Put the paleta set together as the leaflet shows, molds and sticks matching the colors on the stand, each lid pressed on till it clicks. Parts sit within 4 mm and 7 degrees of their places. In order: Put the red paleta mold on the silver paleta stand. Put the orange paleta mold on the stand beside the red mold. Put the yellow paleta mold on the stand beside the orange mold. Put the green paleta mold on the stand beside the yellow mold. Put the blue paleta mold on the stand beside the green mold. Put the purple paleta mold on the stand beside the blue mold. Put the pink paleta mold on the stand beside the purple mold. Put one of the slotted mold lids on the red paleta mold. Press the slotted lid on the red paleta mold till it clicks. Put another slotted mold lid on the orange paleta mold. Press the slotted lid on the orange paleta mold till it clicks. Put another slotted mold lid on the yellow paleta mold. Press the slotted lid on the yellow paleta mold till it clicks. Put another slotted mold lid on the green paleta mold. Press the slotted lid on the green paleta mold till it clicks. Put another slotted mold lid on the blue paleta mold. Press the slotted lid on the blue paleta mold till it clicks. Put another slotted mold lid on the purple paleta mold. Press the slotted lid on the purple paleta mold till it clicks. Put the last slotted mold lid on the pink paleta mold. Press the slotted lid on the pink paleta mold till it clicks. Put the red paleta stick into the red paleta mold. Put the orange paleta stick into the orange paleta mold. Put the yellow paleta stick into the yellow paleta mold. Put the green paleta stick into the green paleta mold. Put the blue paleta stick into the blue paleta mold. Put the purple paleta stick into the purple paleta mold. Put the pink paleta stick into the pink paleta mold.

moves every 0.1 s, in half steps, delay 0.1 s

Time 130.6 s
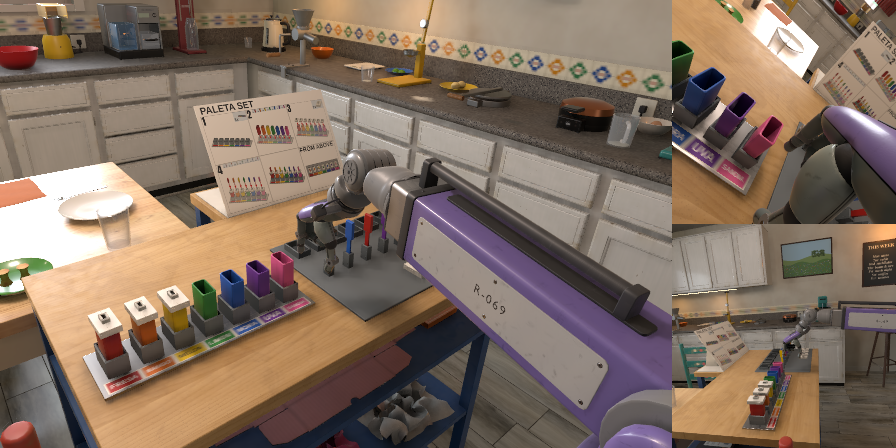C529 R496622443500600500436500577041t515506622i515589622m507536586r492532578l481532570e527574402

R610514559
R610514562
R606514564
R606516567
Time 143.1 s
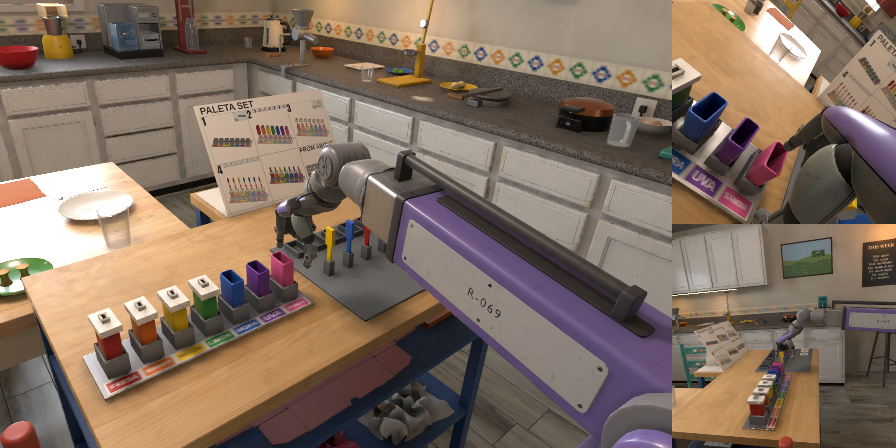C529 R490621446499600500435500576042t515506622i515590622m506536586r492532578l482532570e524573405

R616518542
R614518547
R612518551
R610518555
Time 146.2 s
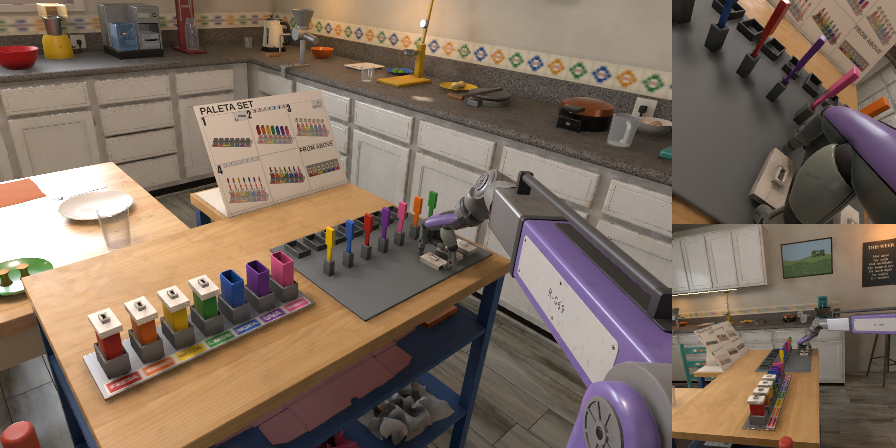C529 R561647487500600500436500576036t515509622i516585623m506536586r492532578l482532570e581595443

Rt499502500i499493500
Rt499503500i499492500
Rt500504500
Rr500500499
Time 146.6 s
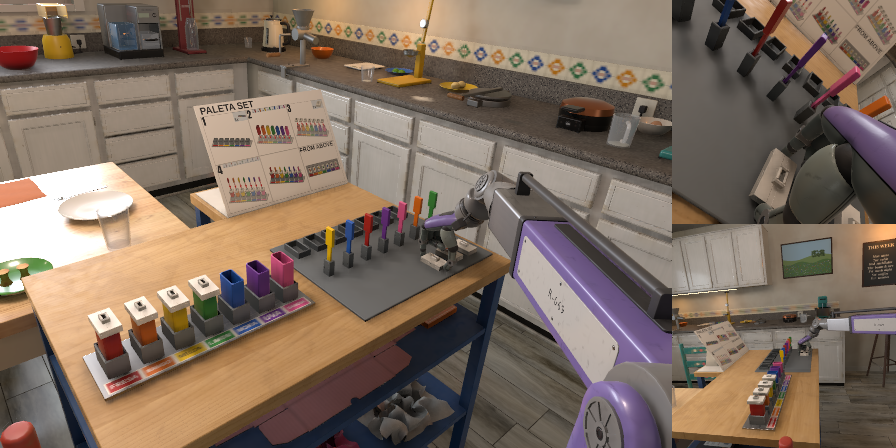C529 R561647487501600500436500576032t515510622i515578623m506536586r492532578l482532570e581595443

Rt500512498i501488499m500499497r500499496l501500498
Rt501520497i503479498m500498496l501499496
Rt501521496i503476496m500498496r500499496l502499496
Rt501522496i503475496m500498496r500499496l502499496
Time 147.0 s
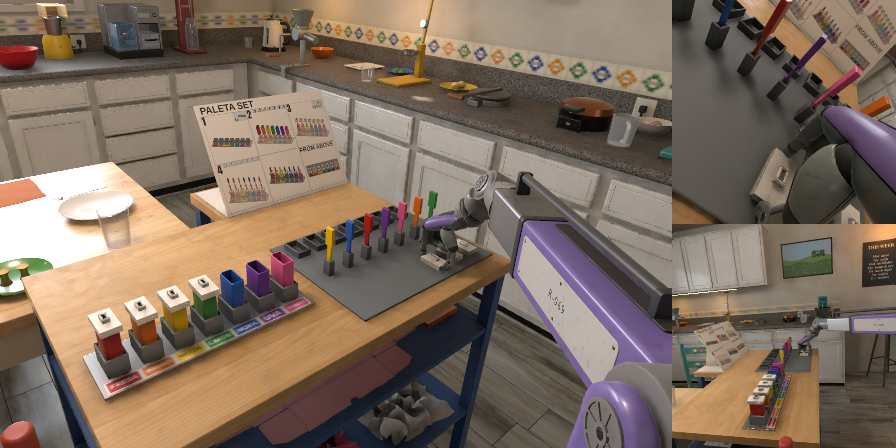C529 R561647487501600500436500576029t515512622i515577623m506535584r492531576l482532568e581595443

R494488494m500499496r500499496l502500496
R485466488m500499496r500499496l501499496
R465450472t501523495m500499496r500499496l501499496
R442448452m501499496r500499496l500500496
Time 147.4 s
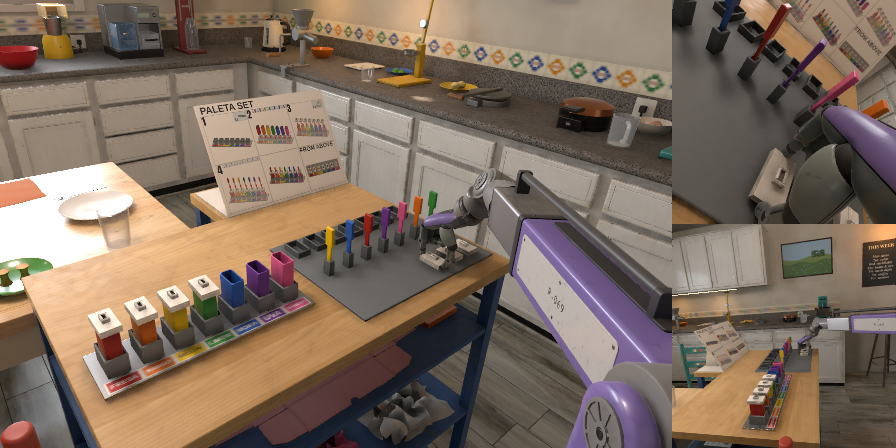C529 R559643485501600500436500576027t515512623i516576623m506533578r492530571l484530562e578590441

R422456436m501499496r500499496
R411462429498500501500m500499496r500499496
R407468427m500500496r500500496l500501498
R408472429
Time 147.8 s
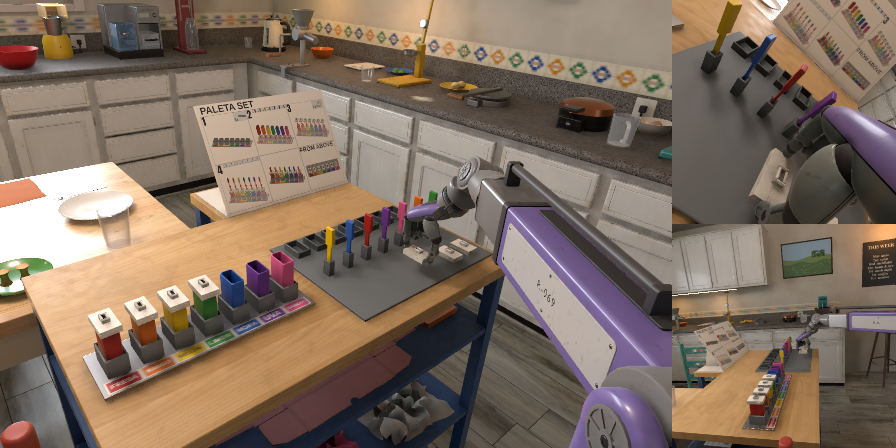C529 R544635474501600500436501577026t515513622i516576623m507532573r492528567l483531558e565584428

R408474429
R406474433m500500498r500500497
R402474435
R401474440499498503500
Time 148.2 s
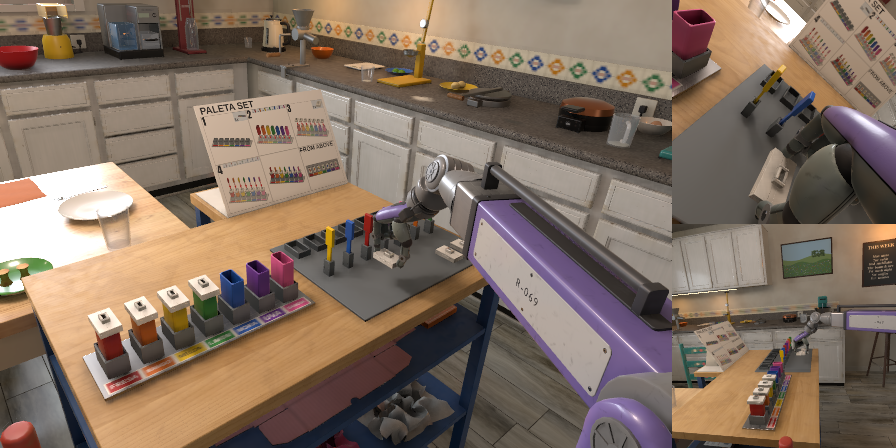C529 R528631462501600500436501577027t515513622i516577623m507532571r492529565l483531557e554581418

R399474444
R397474448
R395472452498500501500
R393474457
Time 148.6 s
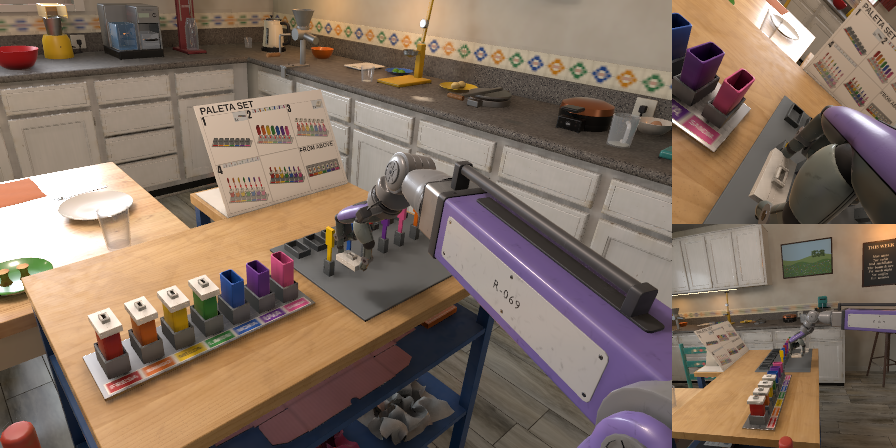C529 R509626451500600500435500576027t515513622i516577623m507532570r492529564l483531556e539577409

R392474463
R390474467
R388476468
R388478471
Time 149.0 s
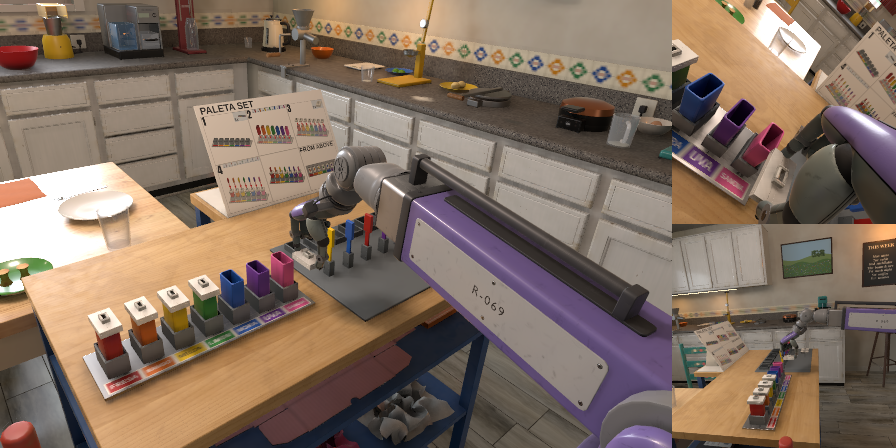C529 R485621442500600499435501576027t515513622i516577623m507532570r492529564l483531556e517572403

R388484471499500503500
R388494471
R404510474
R431526483499498503500
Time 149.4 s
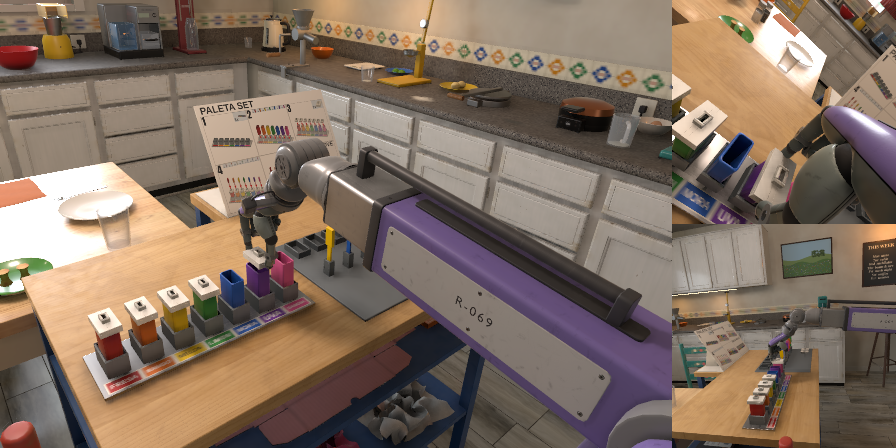C529 R466619437500600499436501576027t515513622i516577623m507532570r492529564l483531556e503571400

R463528491
hold
R499504498
hold
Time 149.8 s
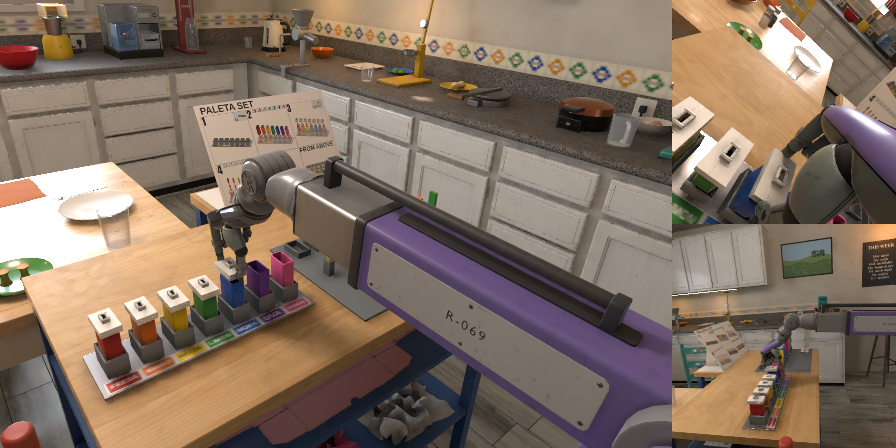C529 R456623435499600498435501576027t515513622i516577623m507532570r492529564l483531556e495575399

hold
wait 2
R504498499
R506498501
hold
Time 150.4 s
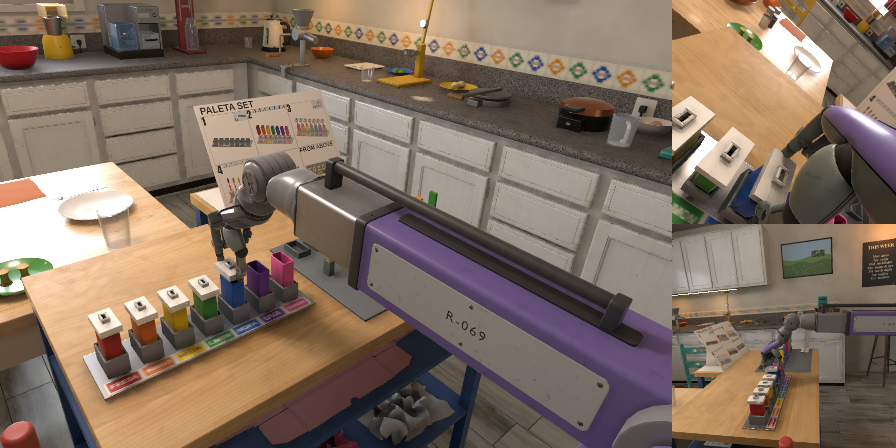C529 R456623435499600498435500576027t515513622i516577623m507532570r492529564l483531556e495575399

hold
hold
R502500496501502497500t502522495
R504504495502504496500
R504508495
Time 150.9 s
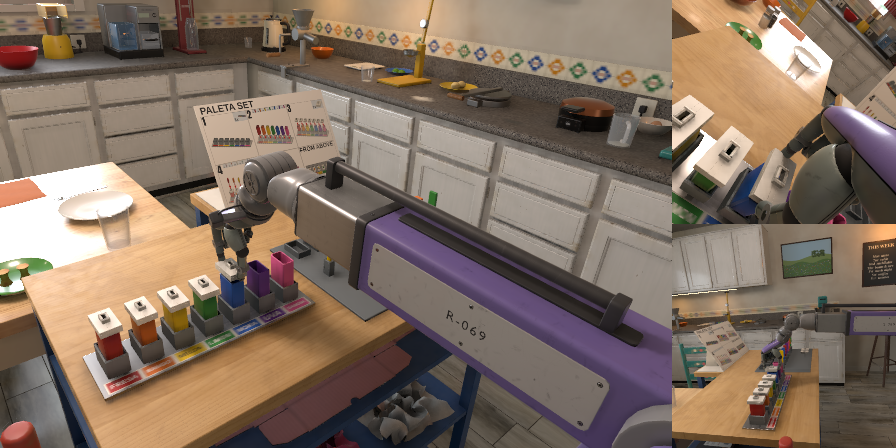C529 R456624435500600499435501576027t515513622i516577623m507532570r492529564l483531556e495575398

R503510498
R502512499
R502510499
R502506499
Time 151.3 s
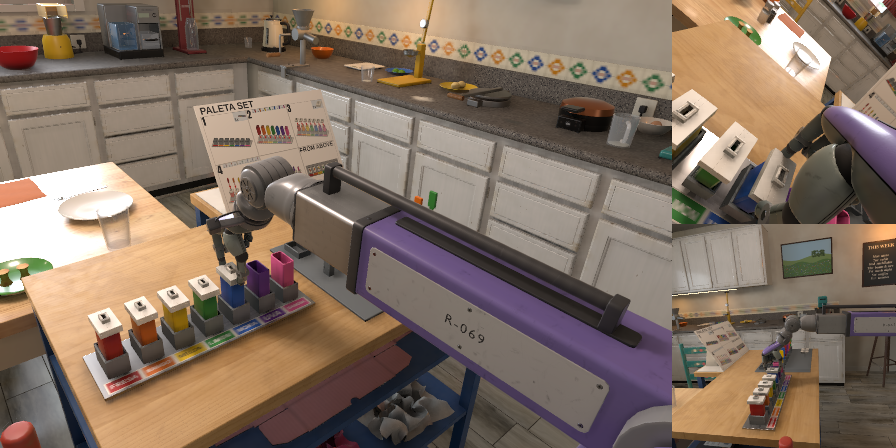C529 R457626434501600499436501577027t516513622i516577623m507532570r492529564l483531556e495577398

hold
hold
R503498501
hold
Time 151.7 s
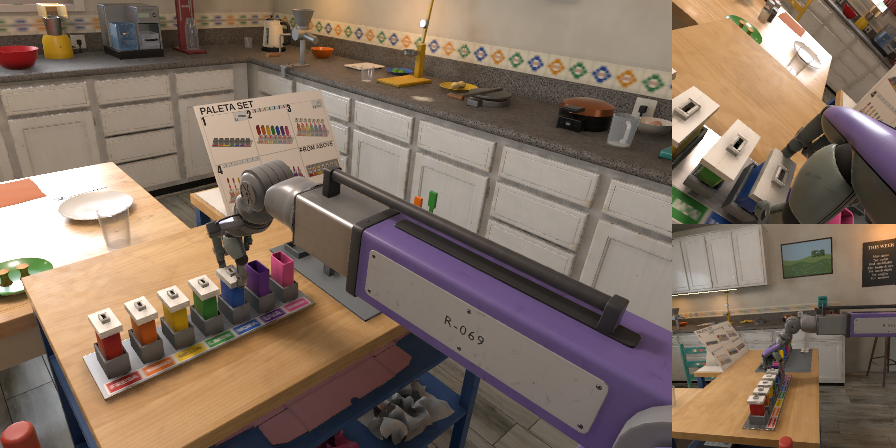C529 R456627434501600499436501577027t516513622i516577623m507532570r492529564l483531556e495577398

Rt501511498i501488499r500500499
Rt499500500i500501500r500500499
Rt500499500r499500500
Rr499500500
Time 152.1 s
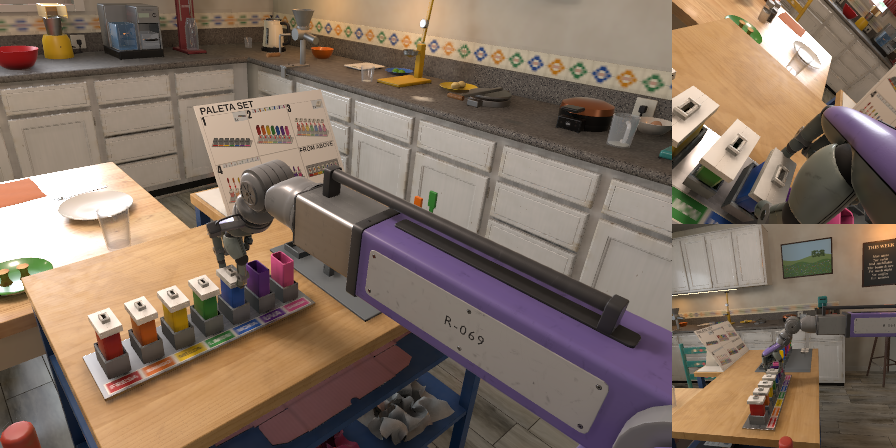C529 R457627434501600499436501577028t516512622i515578623m507532570r492529564l483531556e495577398

Rt500499500i500499500r500500499
Rt500499500i500501500r500500499
Rt500495500i500505500m500500501r500500501l500500501
Rt500494499i500509499m500501508r500501507l500500506
Rt500497499i500506499m500502509r500501506l500500509
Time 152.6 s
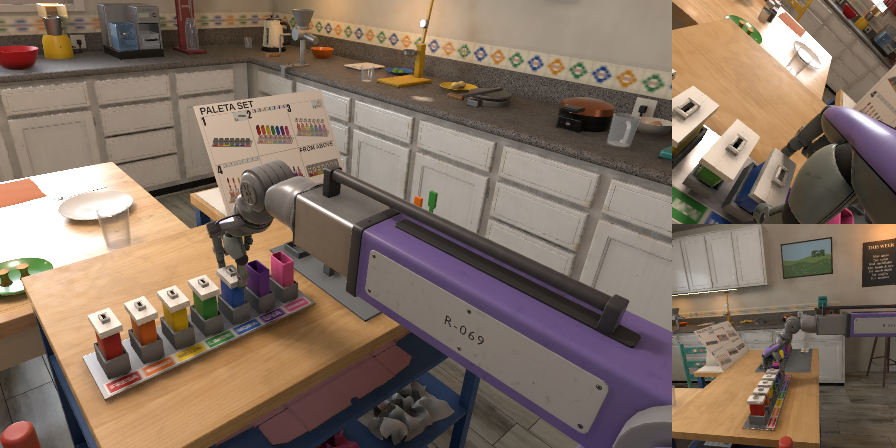C529 R457627434501600499436501577032t516509623i515581623m507532570r492529564l483531557e495577398

Rt500501500m499503510l500501510
R503486501m499503509r499501503l500501505
R503466501t499502500m499502507r499501503l500501504
R494456509r499501503
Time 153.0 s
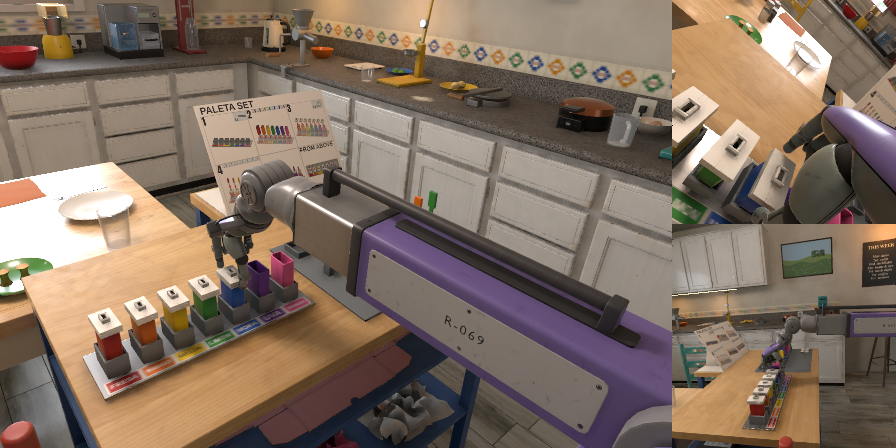C529 R457625435500600500436501577039t516507622i515587622m506535583r492530573l482532566e495575398

R481462522m500501502r500501503
R472480535r500501503l500501502
R472500537
R480516528501498502500
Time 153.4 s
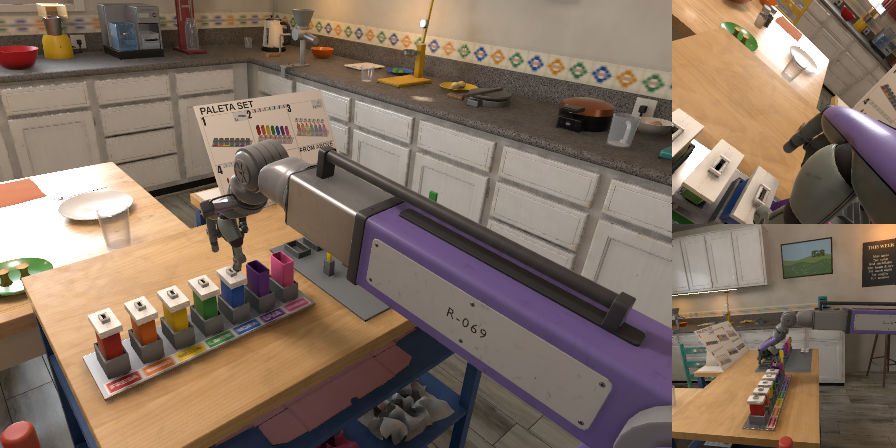C529 R453620439501600499436501577038t515508622i515587622m506536586r492531577l481532569e490572403

R490522514r500500501l501500501
R499520503
R503518501
R503520501t501501501l500500501
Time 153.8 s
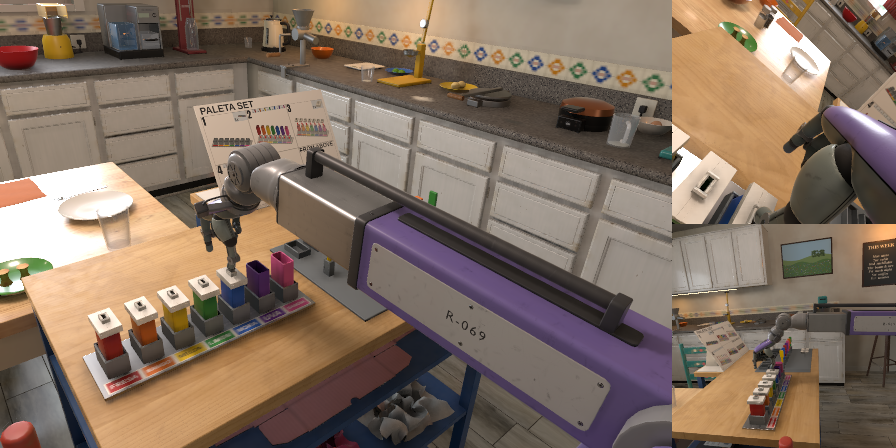C529 R450622442500600500435500576039t514508622i515587622m506536586r492532578l482533570e489574405

R501520502
R501518502
hold
Rt502500501
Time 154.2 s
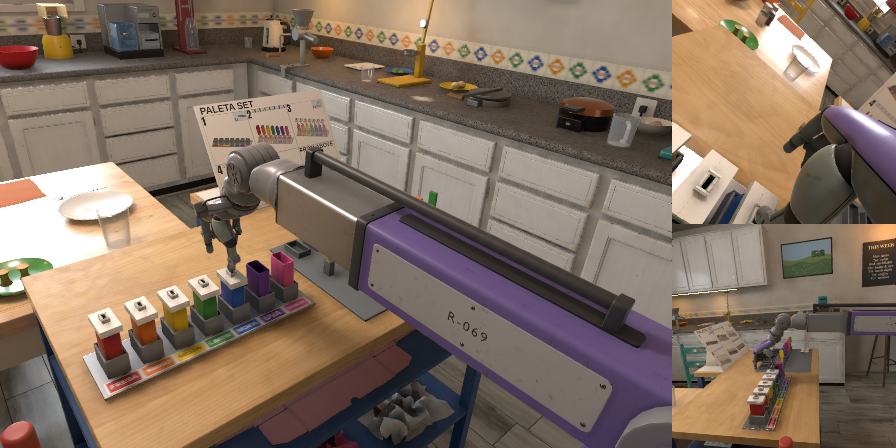C529 R450623442501600499436502576038t514508621i515587622m506536586r492532578l482532570e488574406

R503514501
R503492501
R506464501t502501502i500499501
R526438507t502497501i500502500
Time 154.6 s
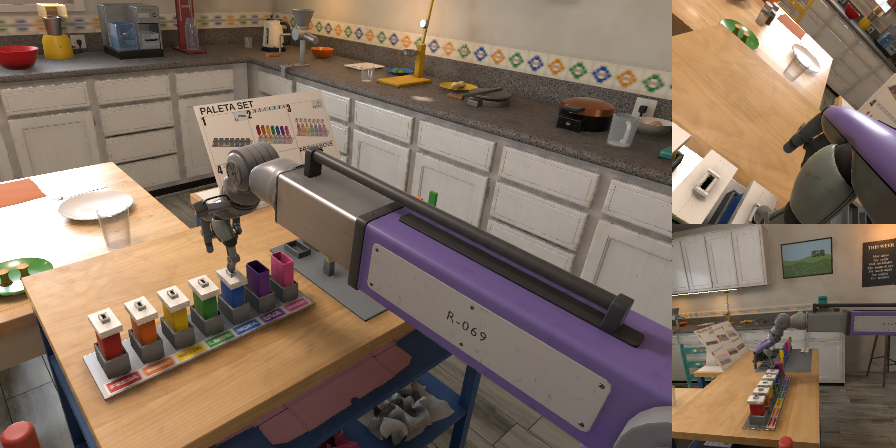C529 R450621442501600499436501576038t516509622i515587622m506536586r492532578l482532570e488572406

R554426510t500497500
R586446518t499497499
R605472522
R617494526
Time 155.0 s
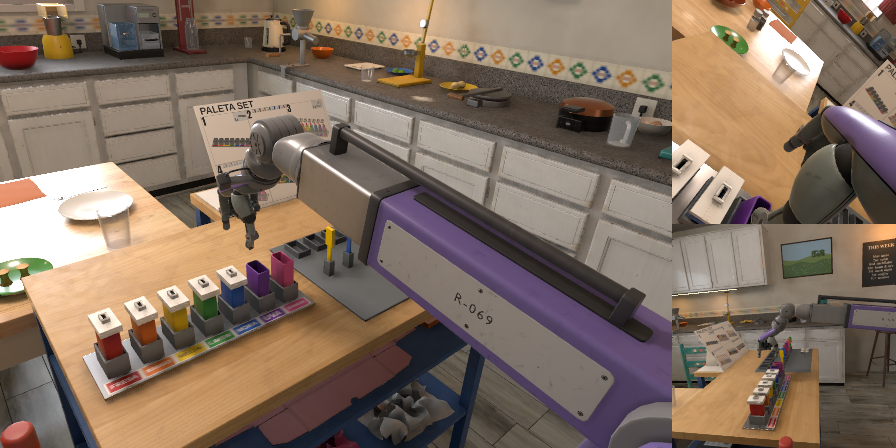C529 R464611445500600500436500576042t515506622i515589622m506536586r492532578l482532570e501564407

R620506527
R620514527
R618518528
R618520531
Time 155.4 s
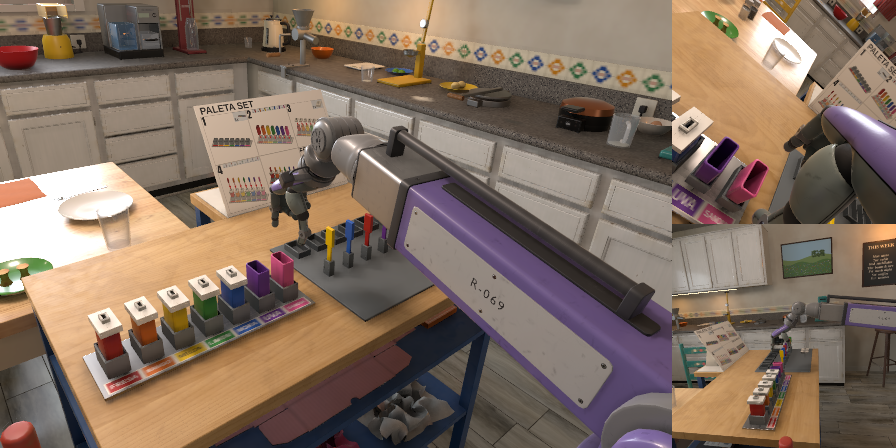C529 R484612450499600500435500576042t515505622i515589622m506536586r492532578l482532570e516566409

R615520533
R615520537
R613520541
R609520543
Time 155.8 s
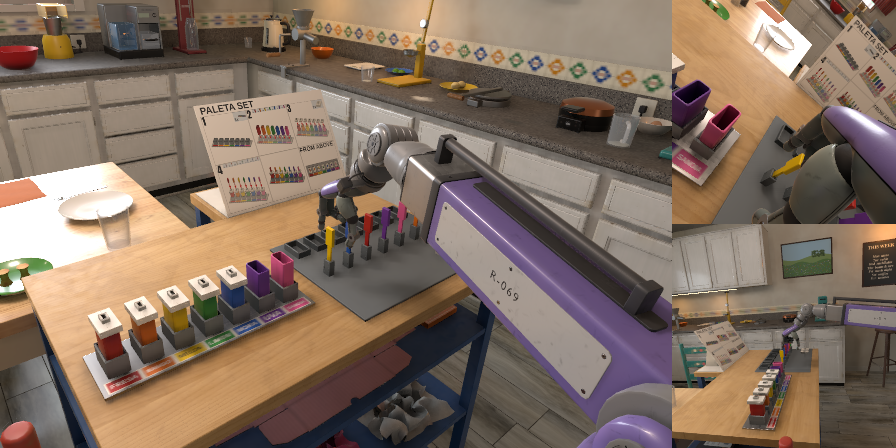C529 R509617457499600500435500576042t515505622i515589622m506536586r492532578l482532570e539570415

R609520546
R607520550
R607520554
R605522558
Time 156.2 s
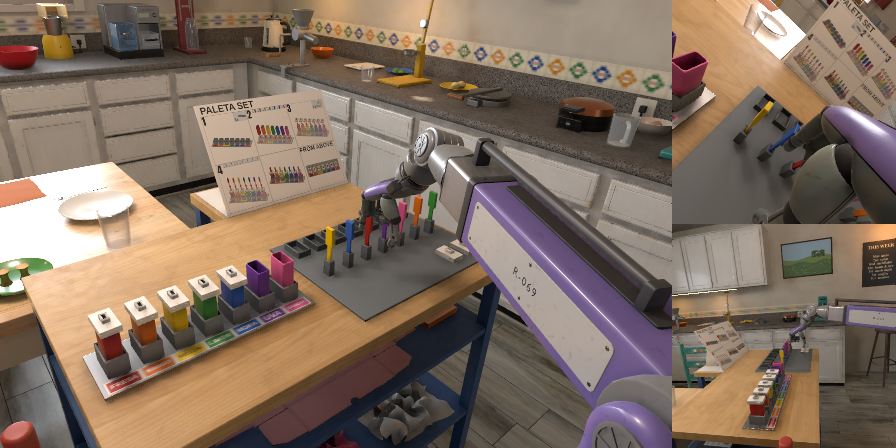C529 R529621467499600500435500576042t515505622i515589622m506536586r492532578l482532570e555573424

R604522561
R601522563
R599522564
R596524564
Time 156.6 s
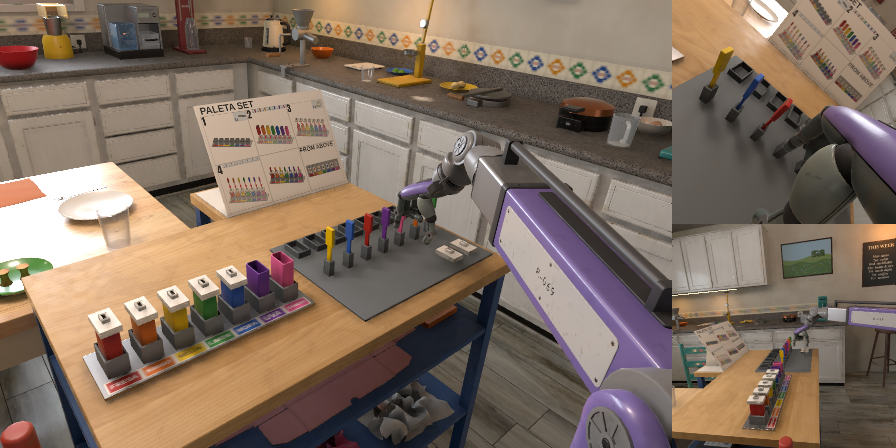C529 R548626479499600500435500576042t515505622i515589622m506536586r492532578l482532570e571577435

R596528564
R593536561
R588546557
R566548543
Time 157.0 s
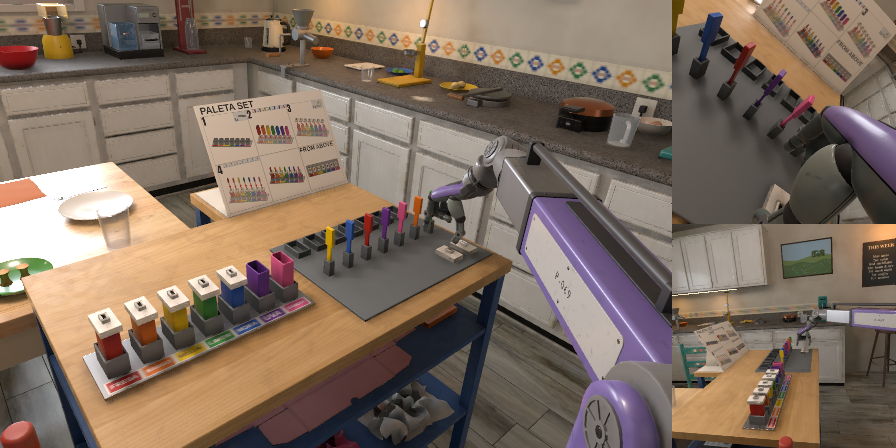C529 R564631490499600499435500576042t515505622i515589622m506536586r492532578l482532570e582581445

R542546528
R519532511
hold
hold
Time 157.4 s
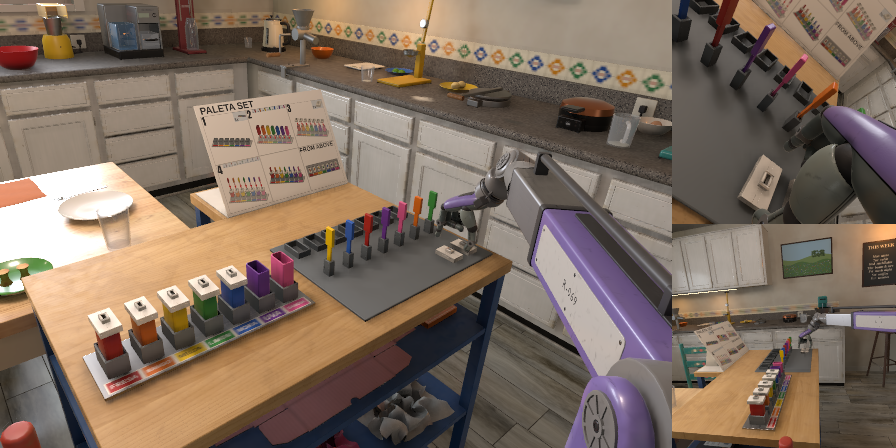C529 R572639495500600500435500576042t515505622i515589622m506536586r492532578l482532570e591588451

hold
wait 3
R497498499
R496498498
hold
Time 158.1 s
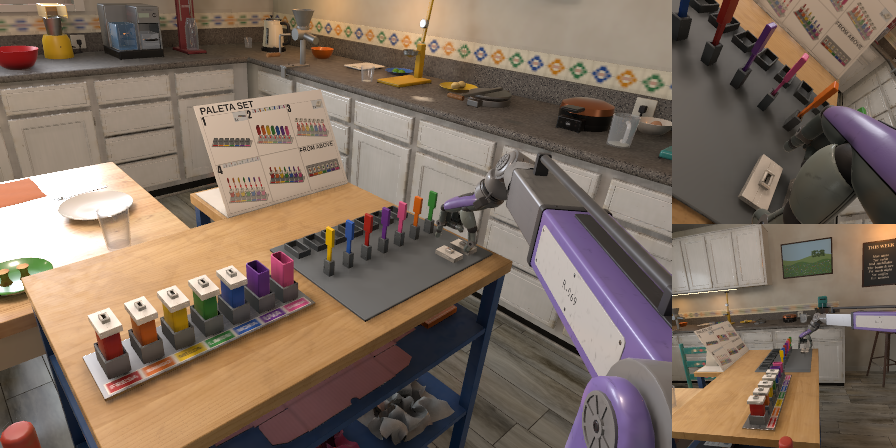C529 R572639495500600500436500576042t515505622i515589622m506536586r492532578l482532570e590588451

hold
hold
R501516502
R499532503500502500500t500501500i500498500
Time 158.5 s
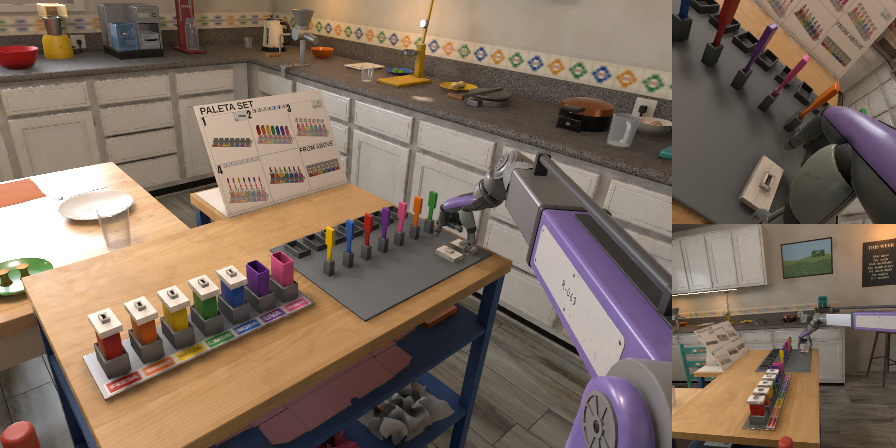C529 R571639495500600500436500576042t515505622i515589622m506536586r492532578l482532570e590588451

R499542503t500504500i500495500
R498536501i500494500
R500522500i500493500
Rt500502500i500492500
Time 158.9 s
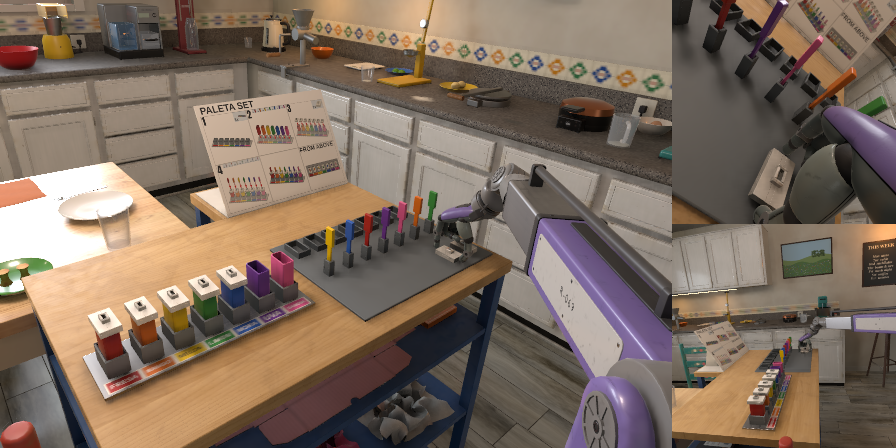C529 R571647496500600500436500577036t515509622i516582622m506537586r492532578l482532570e590595452

Ri500492500
Rt500503500i500493500
Rt499500500i500498500
Rt500508500i500491500m500499499r500499498l501500499
Rt500516498i501483498m500498496r500499496l501499496
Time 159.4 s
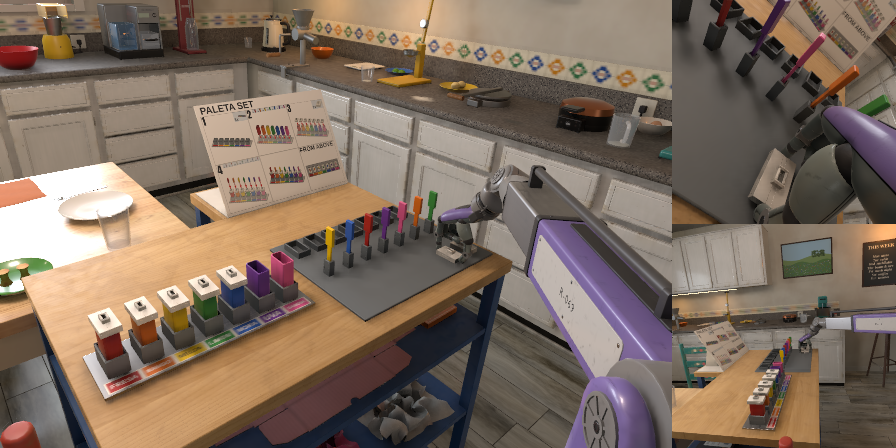C529 R571647496500600500436500577032t515509622i515577623m506536586r492532578l482532570e590595452

Rt501522497i502478497m500498496l502499496
Rm500498496r500499496l502499496
Rt501523496i503476496m500498496r500499496l502500496
Rm500499496r500499496l501499496
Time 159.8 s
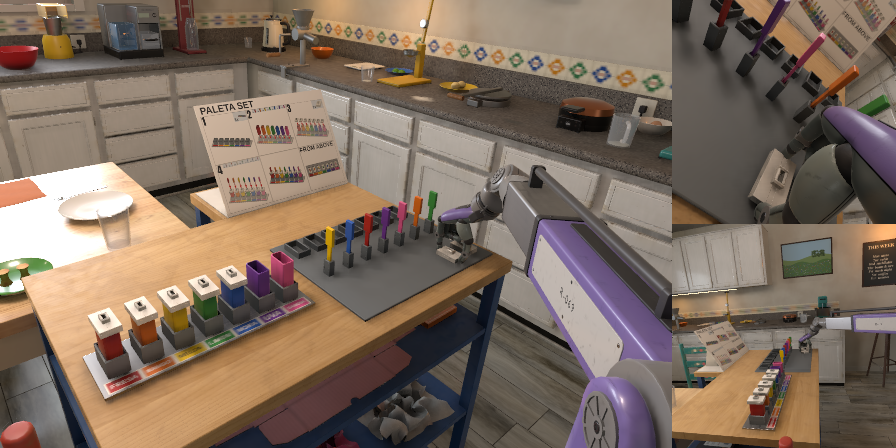C529 R571647495500600500436500577029t515511623i515576623m506534582r492530575l483531566e590595452

R496488498m501499496r500499496l501499496
R490462492m501499496r500499496l500499496
R471442478t501523495m500499496r500499496
R447436456m500499496r500499496l500500498
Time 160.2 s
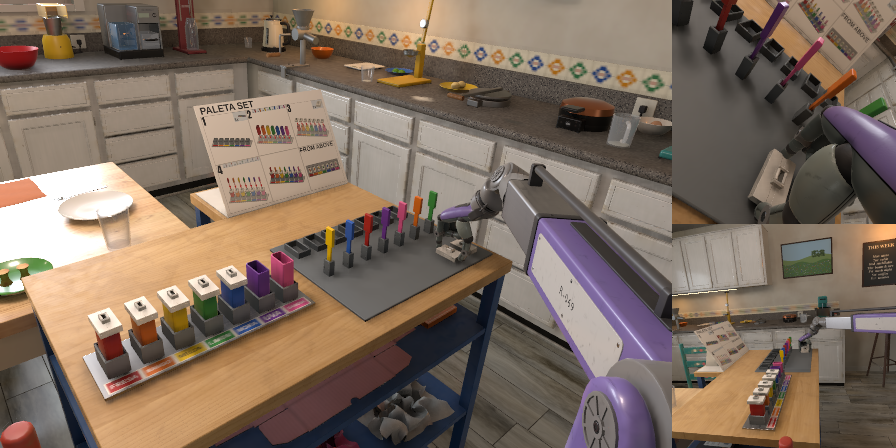C529 R570643495500600500436500577028t515511623i516576623m507533577r492529570l484530560e588590450

R425446439m500499496r500499496l500501498
R414458430
R411470429t501522495m500500497r500500497
R408476429
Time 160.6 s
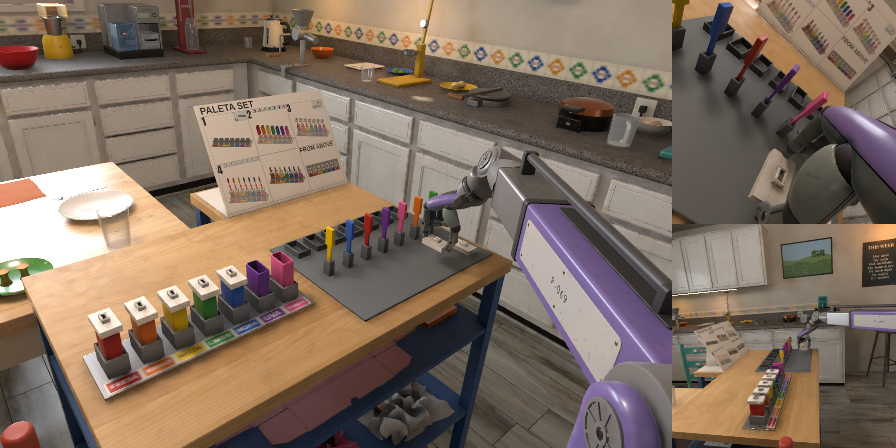C529 R556633484500600500436500577027t515512623i515576623m507532572r492528566l483531557e575583438

R406480430
R405480431498498501500m500501499r500501498
R402480435
R401480440
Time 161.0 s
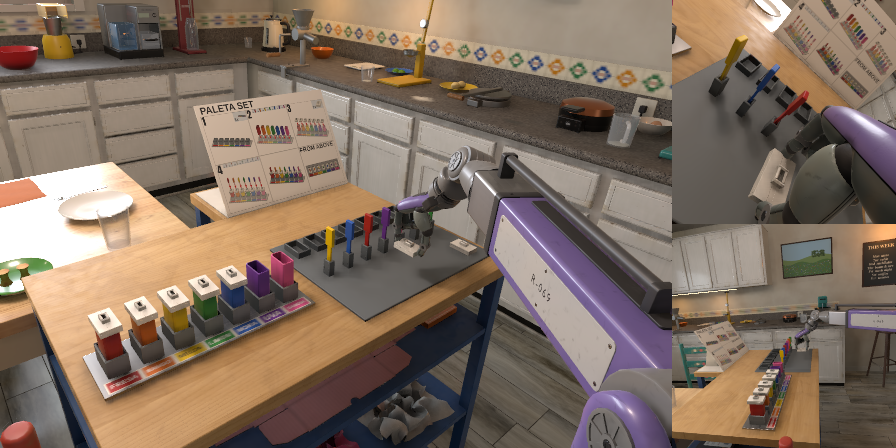C529 R540630472500600500436500577027t515512623i515576623m507532570r492528565l483531557e564580428

R398482442498500501500
R396482446
R395480452
R393480457
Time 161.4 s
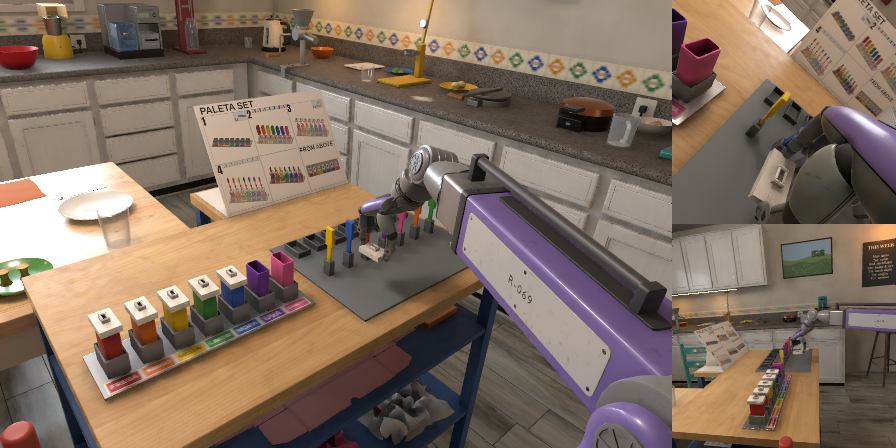C529 R518626459500600499436501577027t515512623i515576623m507533570r492529564l483531557e544577416

R391480461
R389482465
R387482469499500503500
R388482471
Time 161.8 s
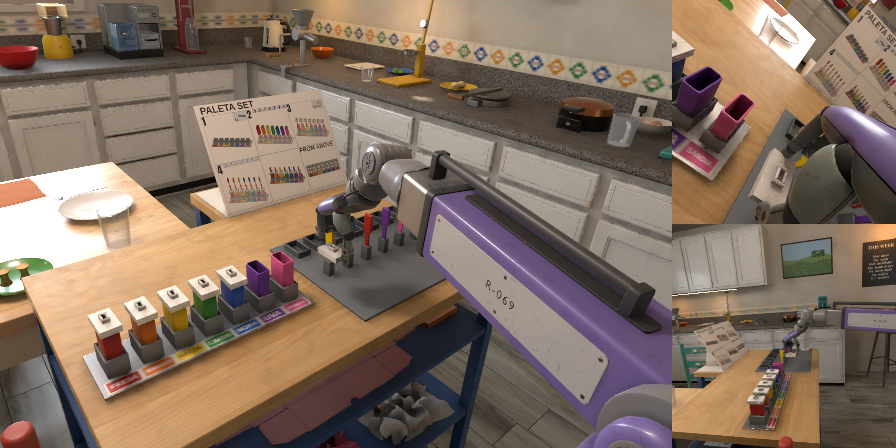C529 R499623453501600499436501577027t515512623i515576623m507533570r492529564l483531557e531575412

R386486472
R388490471
R400500475
R422512479
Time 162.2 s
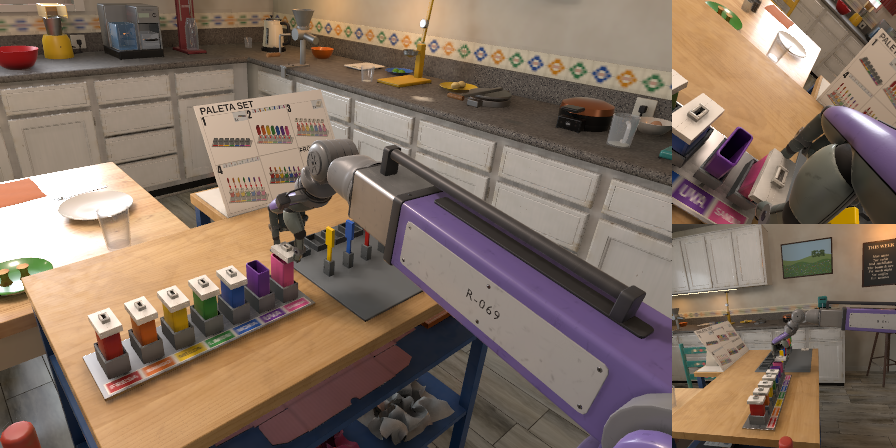C529 R477621447500600499436501577027t515512623i515576623m507533570r492529564l483531557e512573408

R454516487
hold
hold
hold
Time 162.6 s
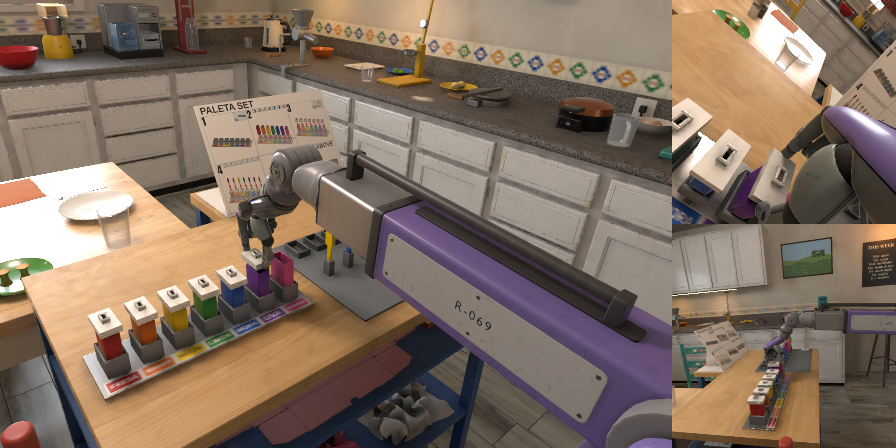C529 R466623444500600499436501577027t515512623i515576623m507533570r492529564l483531557e503574407

R503498501498500501500
hold
R503500498
R508504495501500502500
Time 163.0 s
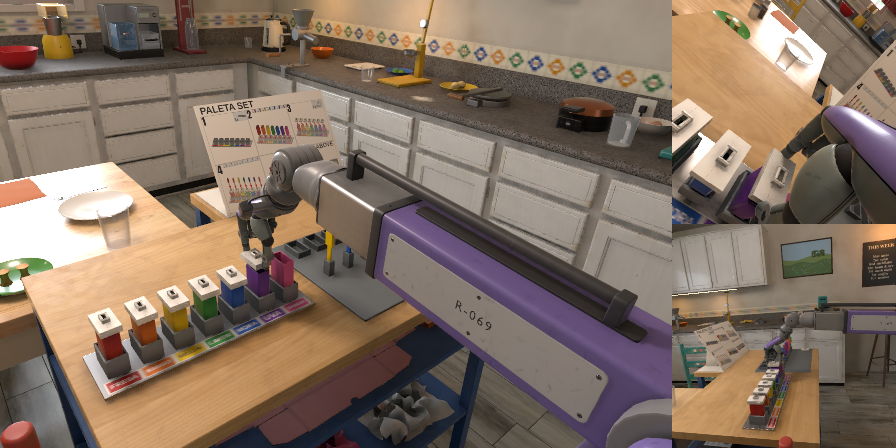C529 R466623445499600498436501577027t515512623i515576623m507533570r492529564l483531557e503574407

R510508493
R507512496
R503514498
R502512499
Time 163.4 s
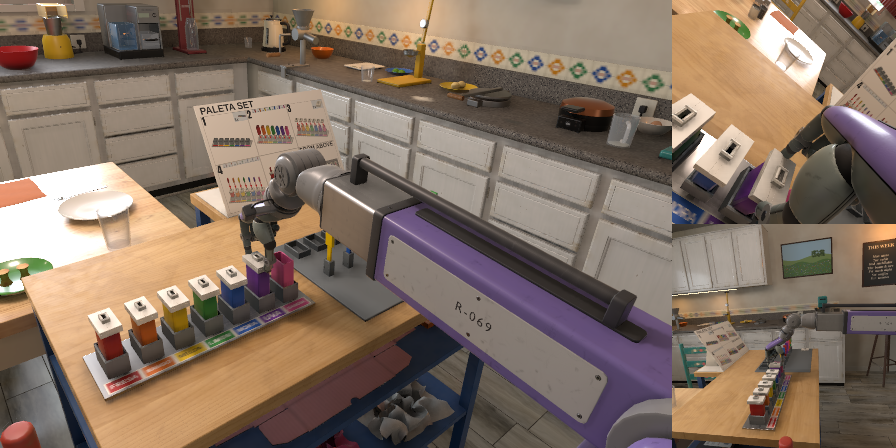C529 R467625444499600499436500577027t515512623i515576623m507533570r492529564l483531557e504576406

R502508499
hold
hold
hold
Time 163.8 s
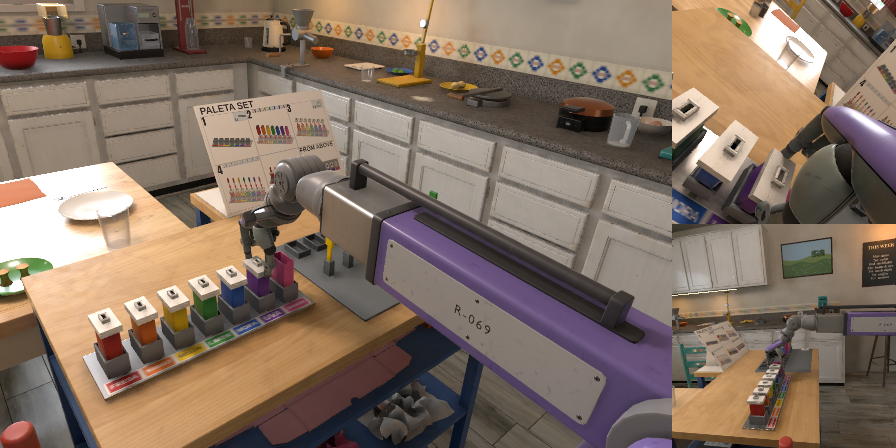C529 R467627444499600499436500577027t515512623i515576623m507533570r492529564l483531557e504578406

hold
hold
R503498501
hold
hold
R504498499
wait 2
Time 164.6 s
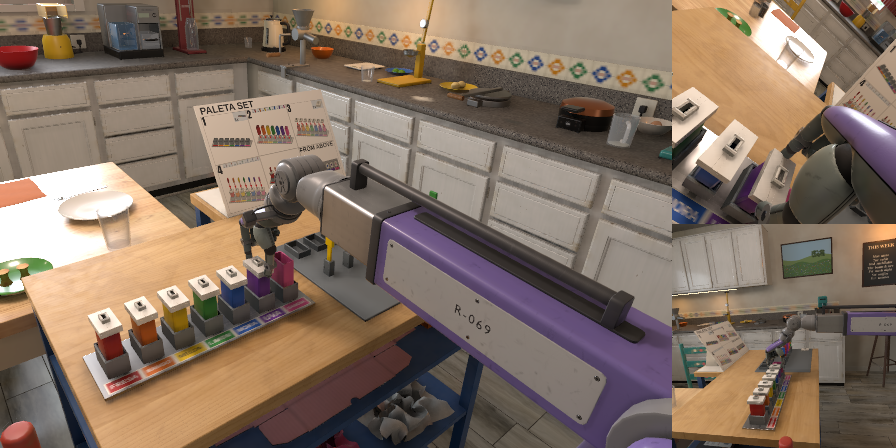C529 R467627444499600499436500577027t515512623i515576623m507533570r492529564l483531557e504578406

hold
Rt501511499i501487499
Rt500501500i500501500r500500499
Rt500499500r500500499
Rr499500500
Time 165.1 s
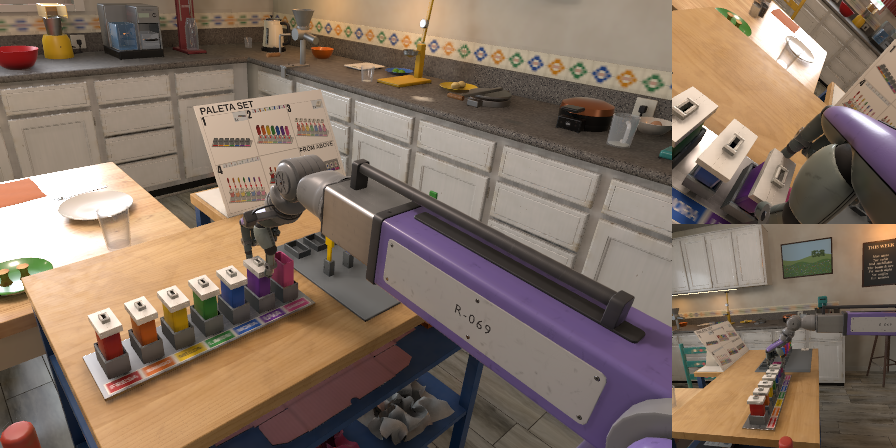C529 R467627444499600499436500577029t515511623i515578623m507533570r492529564l483531557e504578406

Rt500499500i500499500r499500500
Rt500499500i500501500r500500499
Rt500495500i500505500m500500501r500500501l500500501
Rt500493499i500510499m500501508r500500503l500500502
Rt500497499i500507499m500502509r499502509l500500508
Rt500501500i500503500m499502509l500500506
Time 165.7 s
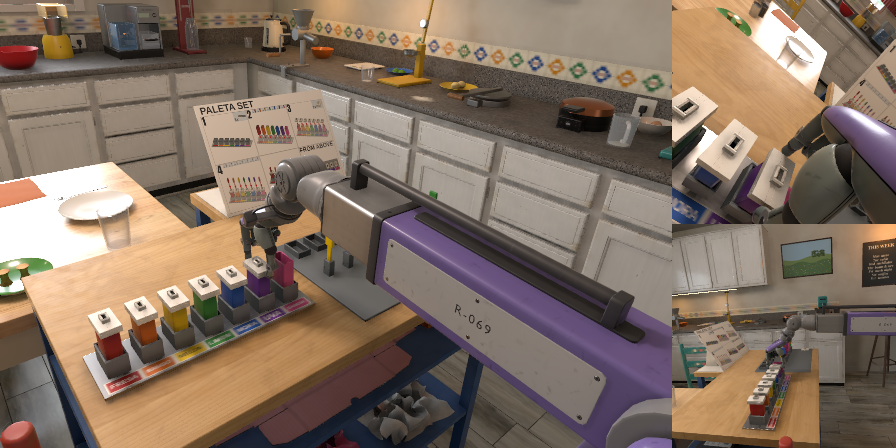C529 R467627444499600499436500577039t515505622i515586623m507533575r492529567l483531558e504578406

R500486500t500504500m499502508r500501506l500501508
R500466500m499502507r500501504
R494456509m500501503r500501503l500501506
R484462523502500499500m500501503r500501503
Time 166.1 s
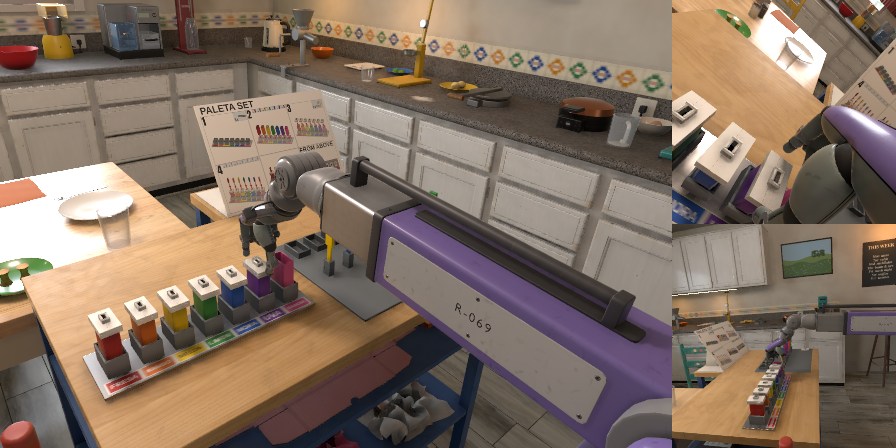C529 R467624444499600499436500577038t515508622i515587623m506535584r492530575l482531566e504576406

R474480534
R471500536502500499500
R480516528502500499500
R490520514
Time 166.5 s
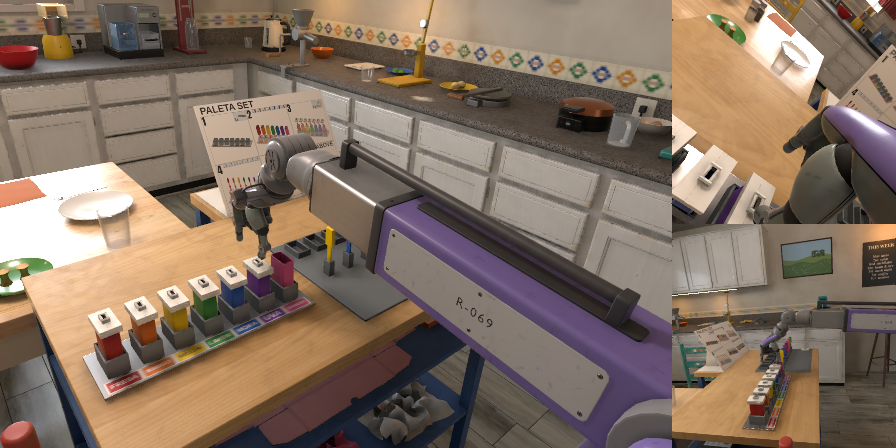C529 R463620449499600499436500577038t515509622i515587623m506536586r492532579l482532570e500572411

R498520504
R502518499
R503520501
R503520501
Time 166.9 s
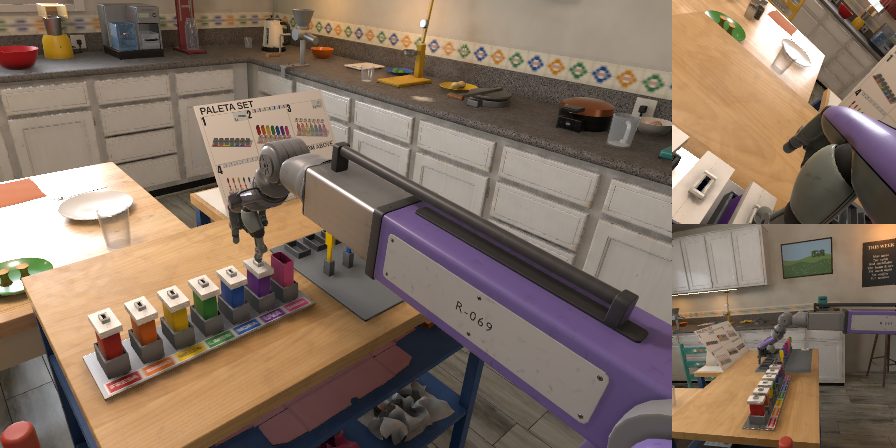C529 R461623451500600500436500577038t514508621i515587623m506536586r492532579l482532570e498574413

hold
hold
Rt502499502
R501512502
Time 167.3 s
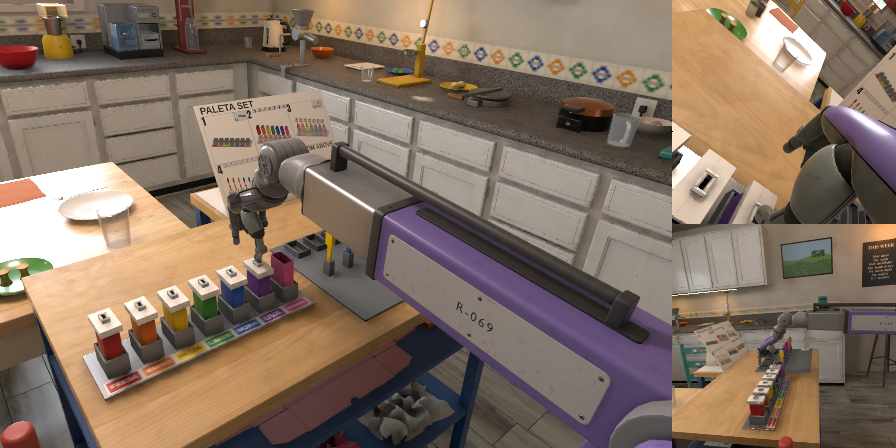C529 R461623451501600499436502577037t514509621i515587623m506536586r492532579l482532570e497574413

R501492502
R507466503t502496502i500502500
R528438506t502495501
R554426510t500498500
